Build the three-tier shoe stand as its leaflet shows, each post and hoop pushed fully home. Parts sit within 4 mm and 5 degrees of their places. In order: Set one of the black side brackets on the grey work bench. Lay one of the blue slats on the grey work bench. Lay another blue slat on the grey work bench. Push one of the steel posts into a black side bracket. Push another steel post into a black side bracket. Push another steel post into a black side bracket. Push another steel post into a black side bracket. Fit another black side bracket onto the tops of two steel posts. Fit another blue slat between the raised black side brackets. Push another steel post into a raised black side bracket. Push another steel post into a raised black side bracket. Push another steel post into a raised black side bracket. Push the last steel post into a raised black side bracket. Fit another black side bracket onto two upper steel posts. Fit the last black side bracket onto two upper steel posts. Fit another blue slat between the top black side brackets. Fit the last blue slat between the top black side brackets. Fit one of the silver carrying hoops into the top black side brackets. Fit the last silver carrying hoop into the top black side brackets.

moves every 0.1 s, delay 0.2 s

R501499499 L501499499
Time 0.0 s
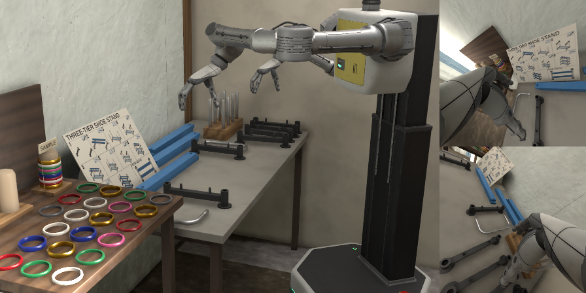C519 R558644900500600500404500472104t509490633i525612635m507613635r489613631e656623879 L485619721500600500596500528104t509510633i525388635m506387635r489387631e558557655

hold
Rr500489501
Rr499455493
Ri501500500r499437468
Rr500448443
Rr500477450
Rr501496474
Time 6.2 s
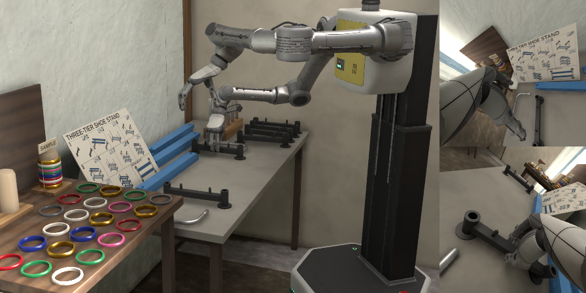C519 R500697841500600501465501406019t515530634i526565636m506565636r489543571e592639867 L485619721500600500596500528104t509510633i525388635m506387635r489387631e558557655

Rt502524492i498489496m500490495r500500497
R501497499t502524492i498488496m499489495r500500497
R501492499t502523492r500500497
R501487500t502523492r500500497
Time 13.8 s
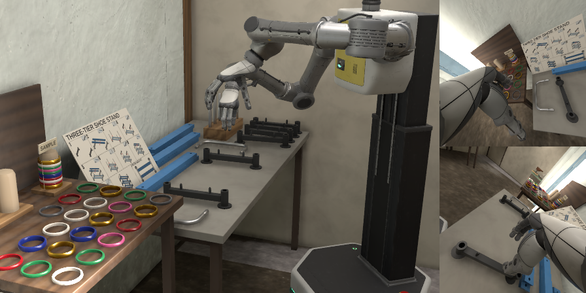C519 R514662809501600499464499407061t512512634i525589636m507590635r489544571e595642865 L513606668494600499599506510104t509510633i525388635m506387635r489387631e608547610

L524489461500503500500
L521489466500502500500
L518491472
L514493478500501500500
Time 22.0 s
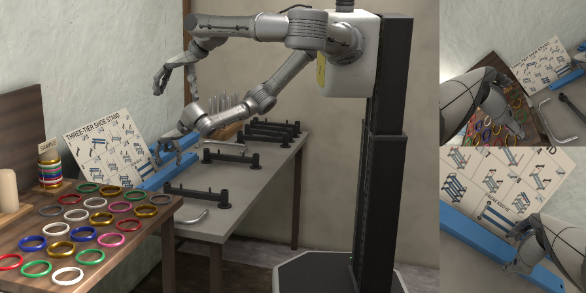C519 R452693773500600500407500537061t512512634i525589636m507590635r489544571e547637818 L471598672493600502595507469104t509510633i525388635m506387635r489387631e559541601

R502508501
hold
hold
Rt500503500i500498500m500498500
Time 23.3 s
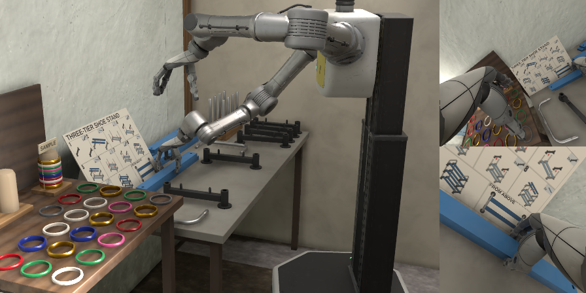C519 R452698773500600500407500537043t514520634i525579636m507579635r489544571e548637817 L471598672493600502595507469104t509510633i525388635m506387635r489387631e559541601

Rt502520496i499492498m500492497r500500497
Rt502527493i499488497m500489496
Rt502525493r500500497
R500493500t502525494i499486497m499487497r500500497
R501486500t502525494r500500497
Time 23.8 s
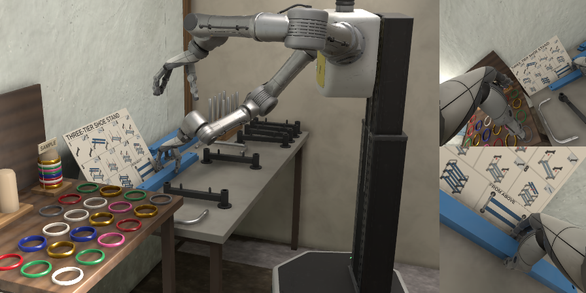C519 R452699773500600500407500537040t514523634i526578635m507579635r489544569e548637817 L471598672493600502595507469104t509510633i525388635m506387635r489387631e559541601

R501483501t502525494m499487496r500500497
R501485501t502525493r500501497
R500490501t502525493r500501497
Rt502526493r500501497
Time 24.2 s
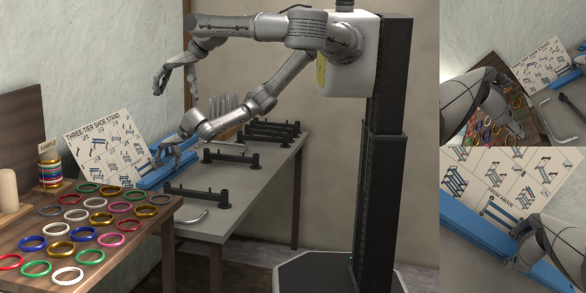C519 R452694773500600500407500537040t514522634i526578635m507578635r489544565e548637818 L471598672493600502595507469104t509510633i525388635m506387635r489387631e559541601

Rt502526493
Rt502526493m500488496r500501498
R502497501t502526493
R507488497500499500500t502526493r500501499
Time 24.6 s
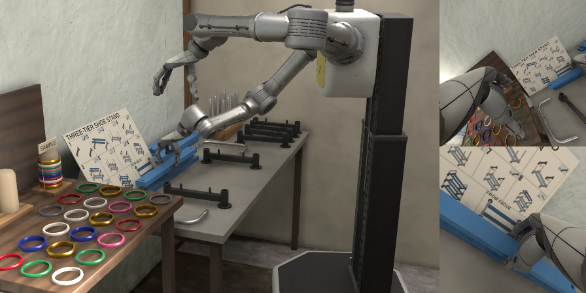C519 R452692773500600500407500537040t514522634i526578635m507578635r489545561e547637818 L471598672493600502595507469104t509510633i525388635m506387635r489387631e559541601

R514478494t502526493
R527474490500499500500t502526493e508504509
R539475489500498500500t502526493
R546479490501497499500t502526493
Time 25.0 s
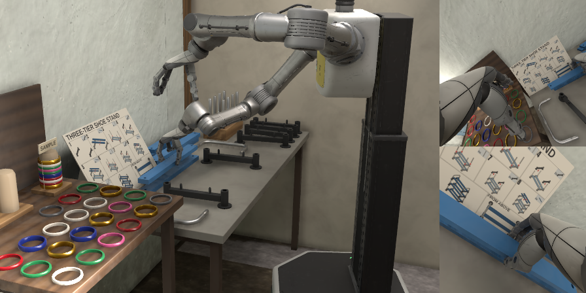C519 R456686771499600500407500536040t514522634i526578635m507578635r489546560e550638821 L471598672494600502595507469104t509510633i525388635m506387635r489387631e559541601

R548484491501498499500t502526493
R545491492500498499500t502526493e520512506
R539498494t502526493e517509505
R527505496501499499500t502526493
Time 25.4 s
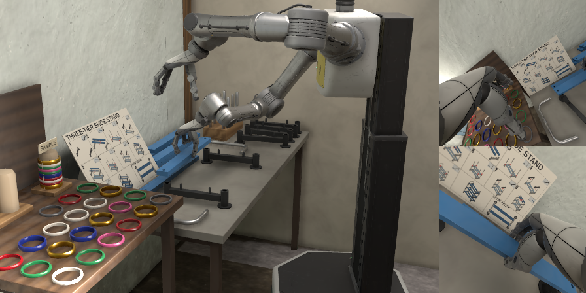C519 R477678767499600500406499533040t514522634i526578635m507578635r489546560e559644825 L471598672493600502595507469104t509510633i525388635m506387635r489387631e559541601

R515509498t502526493
R507509499t502526493
R503504500t502526493
Rt502526493
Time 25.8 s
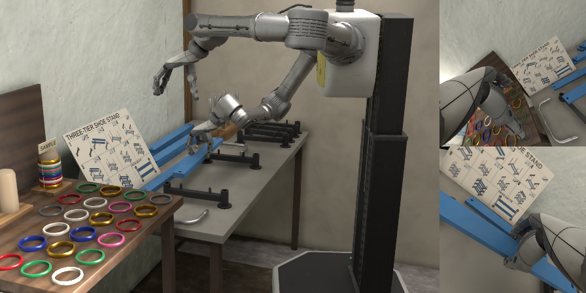C519 R485681765499600501405499532040t514522634i526578635m507578635r489546560e564646825 L471598672493600502595507469104t509510633i525388635m506387635r489387631e558541601

Rt502526493
Rt502526493
Rt502526493
R501499501t502526493
R502504501499500500500t502526493
R502508502t502526493
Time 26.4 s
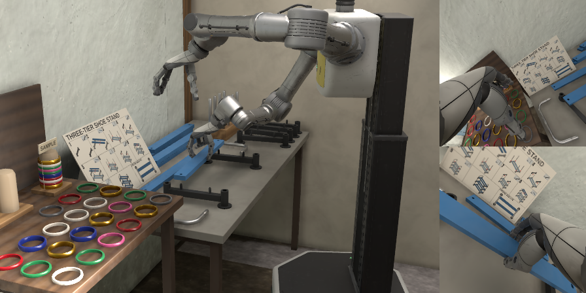C519 R485682765500600501405499532040t514522634i526578635m507578635r489546560e564646825 L471598672493600502595507469104t509510633i525388635m506387635r489387631e558541601

R502509501t502526493
R501507501t502526493
R501505500t502526493
R501504501t502526493
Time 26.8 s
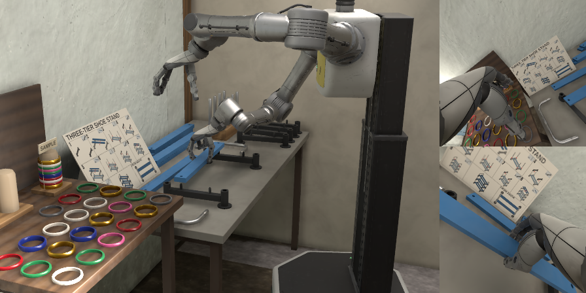C519 R485685765500600500405500532040t514522634i526578635m507578635r489546560e565647826 L471598672493600502595507469104t509510633i525388635m506387635r489387631e559541601

R501505501t502526493
R501507501t502526493
R501508500t502526493
R501509500t502526493
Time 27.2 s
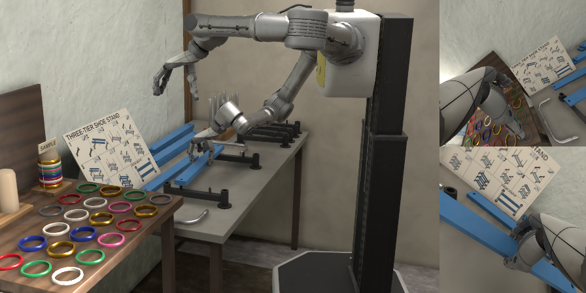C519 R485689766500600500405500532040t514522634i526578635m507578635r489546560e566647825 L471598672493600502595507469104t509510633i525388635m506387635r489387631e559541601

R501508501t502526493
R501506501t502526493i498486497
R501503501t502526493
Rt502526493
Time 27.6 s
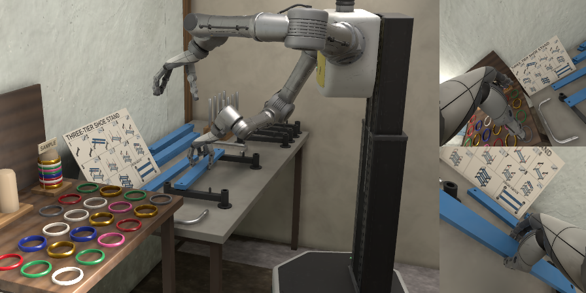C519 R485692765500600500405500532040t514522634i526578635m507578635r489546560e567648825 L471598672493600502595507469104t509510633i525388635m506387635r489387631e559541601

Rt502526493
Rt502526493
Rt502520496i499490498m499491498
Rt500507499i499497499m500497499
R501501501500501500500t500499500i500501500m500501500
hold
Ri500501500m500501500
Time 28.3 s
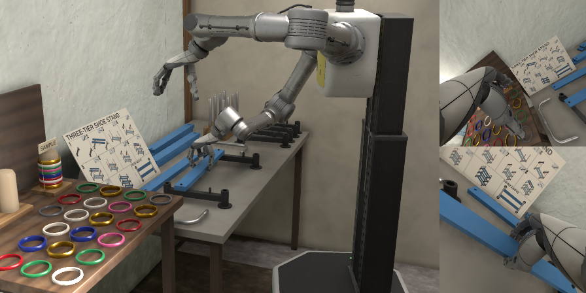C519 R485693765500600500405500532042t514521634i526579635m507579635r489546560e567648825 L471598672493600502595507469104t509510633i525388635m506387635r489387631e558541601

Rt500499500i500501500
Rt500498500i500503500m500503500
R501499500t499494500i500506500m500507500r500499503
Rt499493500i500507500m500508500r500498506e496498502
Rt499495500m500505500r500497507
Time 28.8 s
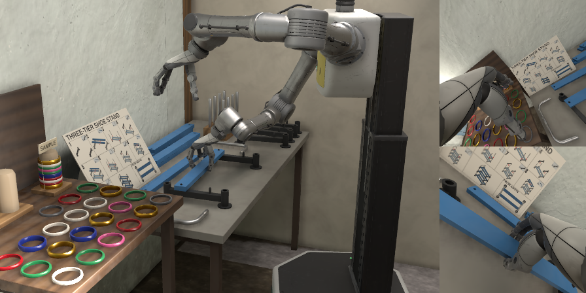C519 R485693766500600500406500533047t513519634i526582635m507582635r489546560e567648824 L471598672493600502595507469104t509510633i525388635m506387635r489387631e558541601

Rt500498500i500503500r500498507
hold
Rr500500503
hold
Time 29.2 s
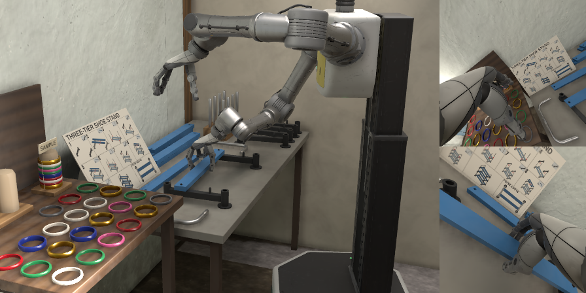C519 R485693765500600500406500533059t512513634i526588635m507588635r489543569e567648825 L471598672493600502595507469104t509510633i525388635m506387635r489387631e558541601

hold
hold
hold
R500499501
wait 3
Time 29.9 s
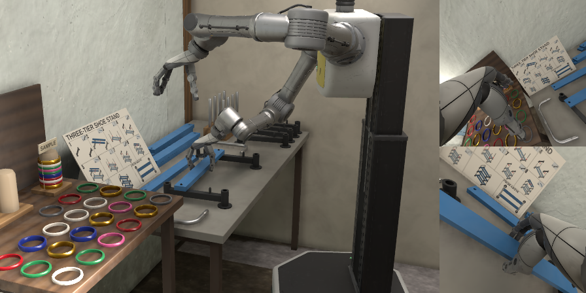C519 R485693765500600500406500533059t512513634i526588635m507588635r489543571e566648825 L471598672493600502595507469104t509510633i525388635m506387635r489387631e558541601

R501488501
R500476502
R494470503
R486472504t500499500i500501500m499502500
R471484507500501500500e476487497
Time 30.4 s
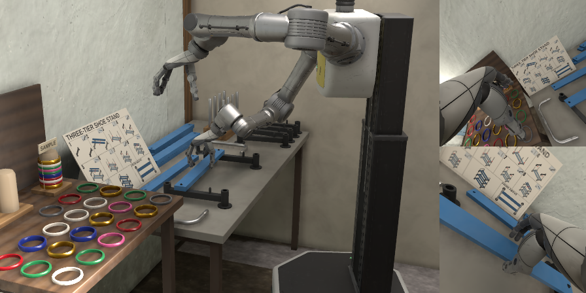C519 R485686766500600500406500533059t512513634i526588635m507588635r489543571e565646826 L471598672493600502595507469104t509510633i525388635m506387635r489387631e558541601

R457498511500502500500i500501500m500501500e472484495
R453505516500502500500e473484495
R457507519500502500500e477486496
R464507521499502501500e482488498
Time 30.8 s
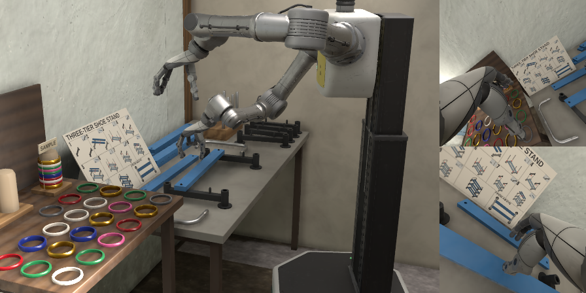C519 R470682769500600500406500534061t512512634i526589635m507590635r489543571e554641824 L471598672493600502595507469104t509510633i525388635m506387635r489387631e558541601

R472508519499502501500e487490499
R482510514
R490511508
R496507504
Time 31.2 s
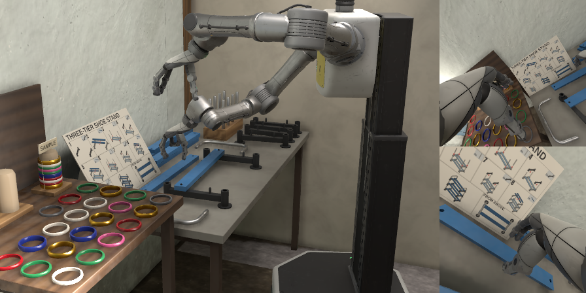C519 R456686777501600500407501537061t512512634i526589635m507590635r489543571e548636823 L471598672493600502595507469104t509510633i525388635m506387635r489387631e559541601

R499503502
hold
hold
hold
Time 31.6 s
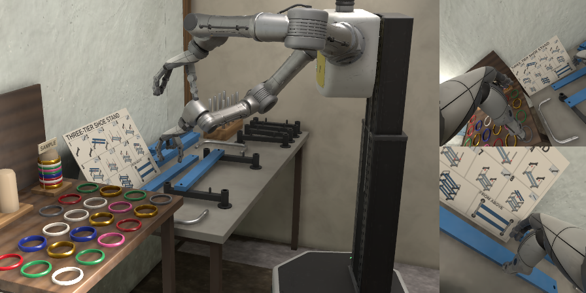C519 R453689778500600500407500537061t512512634i526589635m507590635r489543571e548636823 L471598672493600502595507469104t509510633i525388635m506387635r489387631e559541601

R501510501
R501520501
R501525501
R501524501
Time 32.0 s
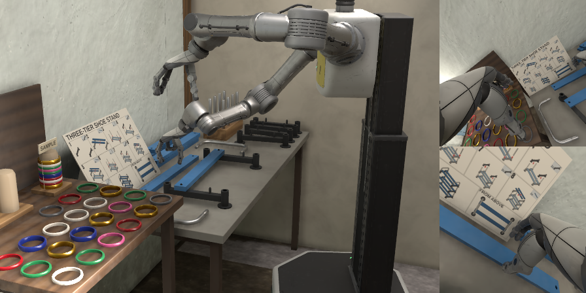C519 R453694778500600500407500537061t512512634i526589635m507590635r489543571e549637822 L471598672493600502595507469104t509510633i525388635m506387635r489387631e559541601

R501521501
R501515501
R502508501
hold
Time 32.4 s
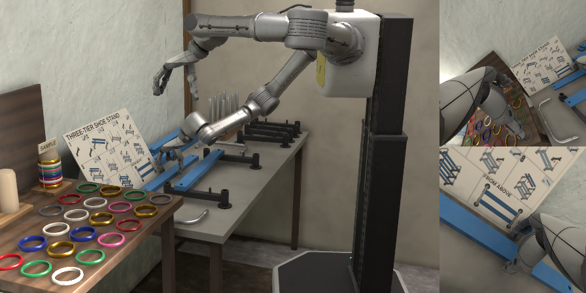C519 R453702778500600500407500537061t512512634i526589635m507589635r489543571e550639819 L471598672493600502595507469104t509510633i525388635m506387635r489387631e559541601

hold
Rt500502500i500498500m500498500
Rt501505500i500495500m500495500
R501500500
Rt501505500i500495500m500495500
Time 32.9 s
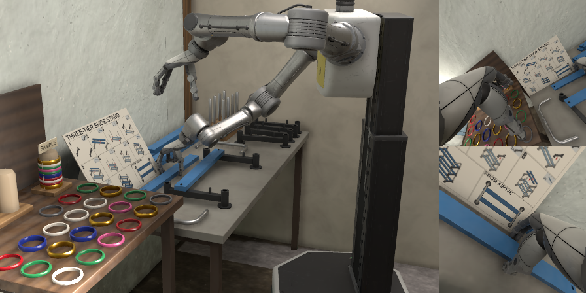C519 R454703778500600500407500537057t513514634i526587635m507587635r489543571e550639819 L471598672493600502595507469104t509510633i525388635m506387635r489387631e559541601

Rt501504500i500495500m500495500
Rt501504500i500495500m500495500
Rt501504500i500495500m500496500
Rt501504500i500495500m500496500
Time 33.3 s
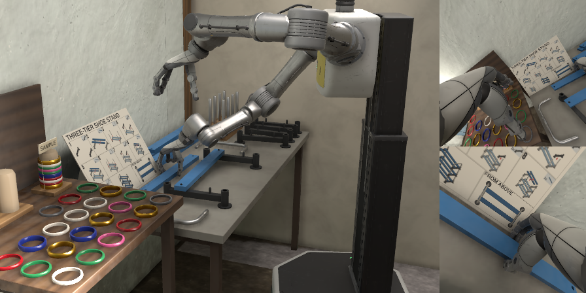C519 R453703778500600500407500537048t513518634i526582635m507582635r489543571e550639819 L471598672493600502595507469104t509510633i525388635m506387635r489387631e559541601

Rt501504500i500495500m500496500
Rt500499500i500495500m500496500
Ri500494500m500501500
Rt500506499i499497499m500498499
Rt502518497i499494498m500494498r500501498
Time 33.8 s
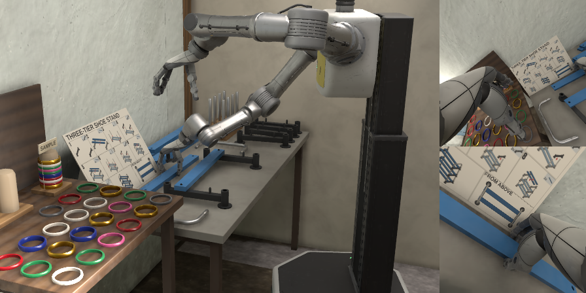C519 R453703778500600500407500537044t513518634i526577636m507578635r489543571e550639819 L471598672493600502595507469104t509510633i525388635m506387635r489387631e559541601

Rt502527494i498490497m500489497r500500497
R501499502t502527494i498488498m499488497r500500497
R501494502t502526494i499487498r500500497
R501488501t502525494i499487497m499488496r500500497
R501484500t502525494m500487496r500500497e495496504
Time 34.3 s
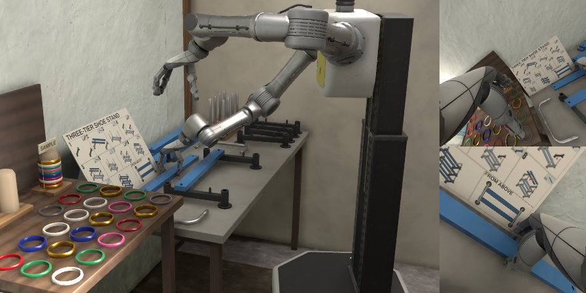C519 R454702778500600500407500537040t514522634i525578635m507578635r489543568e550639819 L471598672493600502595507469104t509510633i525388635m506387635r489387631e559541601

R501484501t502525494r500501497e495495504
R501489501t502526494m500488496r500501497e496497502
Rt502526493r500501497
Rt502526493
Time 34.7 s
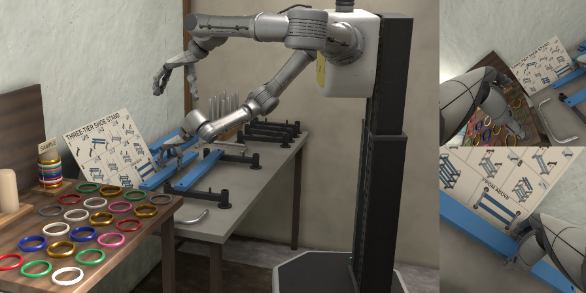C519 R454697778500600500407500537040t514521634i526577635m507577635r489544564e550638821 L471598672493600502595507469104t509510633i525388635m506387635r489387631e559541601

Rt502526493r500501498
R501497500t502526493
R503486500t502526494r500502499
R506475499t502526494
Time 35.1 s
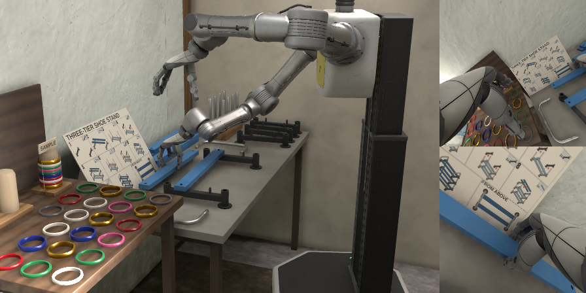C519 R454697778500600500407500537040t514522634i526577635m507577635r489545561e550638821 L471598672493600502595507469104t509510633i525388635m506387635r489387631e559541601

R515467495t502526493
R527466490500499500500t502526493
R538472486t502526493e513507508
R545480484501498500500t501526493e516509505
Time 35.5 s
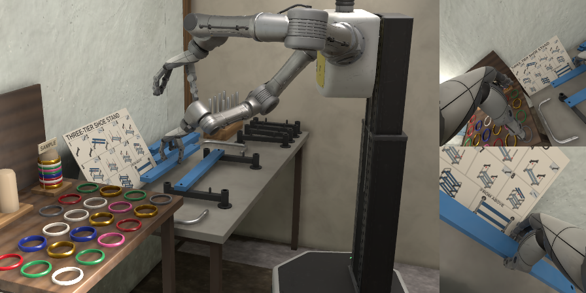C519 R458686776500600500407500537040t514522634i526577635m507577635r489547560e552639825 L471598672494600502595507469104t509510633i525388635m506387635r489387631e559541601

R549487482501498499500t501526493e519512501
R551491481500498499500t501526494e521513498
R551493481t501526494e521514497
R551494481500498499500t501526494e521513495
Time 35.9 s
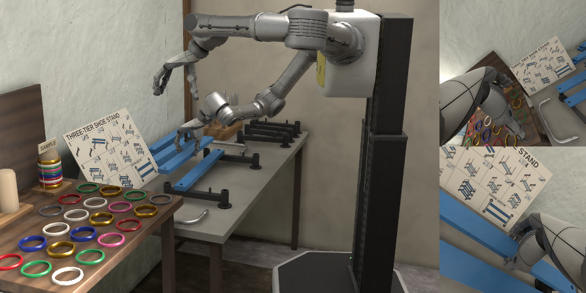C519 R477678770499600500406499534040t514522634i526577635m507577635r489547560e561644827 L471598672493600502595507469104t509510633i525388635m506387635r489387631e559541601

R550495481t501526493e521512493
R548498482t501526493e521511492
R542503485500499499500t501526493
R534508487t501526494
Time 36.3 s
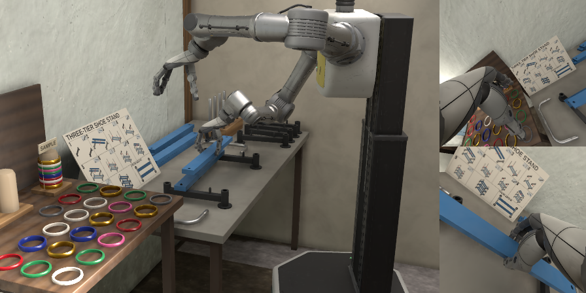C519 R498676762499600500405499533040t514521634i526577635m507577635r489547560e570649825 L471598672493600502595507469104t509510633i525388635m506387635r489387631e558541601

R522511492t501526494
R513512496t501526494
R506509499t501526493
R503504500500500499500t501526493
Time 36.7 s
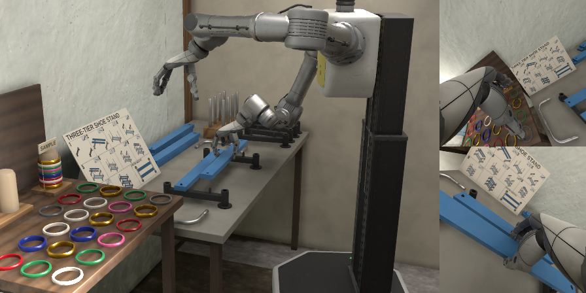C519 R510680757499600500405499532040t514521634i526577635m507577635r489547560e577652823 L471598672493600502595507469104t509510633i525388635m506387635r489387631e558541601

Rt501526493
R501499500t501526494
Rt501526494
R501499501t501526494
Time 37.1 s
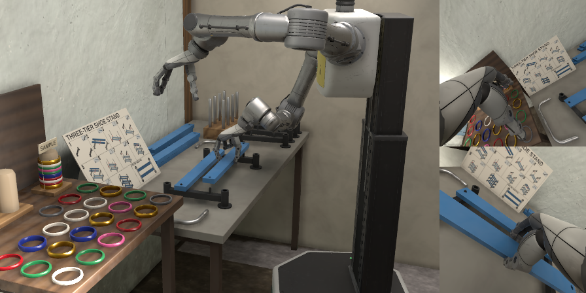C519 R511682757500600500405500532040t514521634i526577635m507577635r489547560e578653823 L471598672493600502595507469104t509510633i525388635m506387635r489387631e558541601

R501500501t501526494
R501504501t501526493
R501507500t501526493
R501508500t501526493
R501507501t501526494
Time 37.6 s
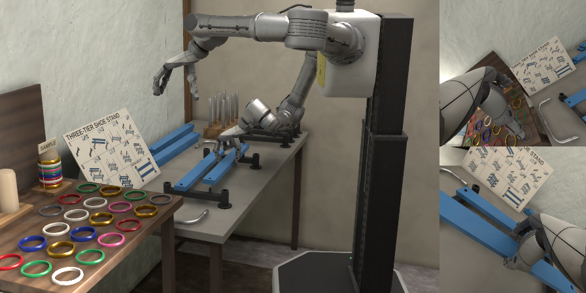C519 R511683757500600500405500532040t514521634i526577635m507577635r489547560e578653823 L471598672493600502595507469104t509510633i525388635m506387635r489387631e558541601

R501505501t501526494e498499503
R501504501t501526493
R501505501t501526493i499488497
R501507500t501526493
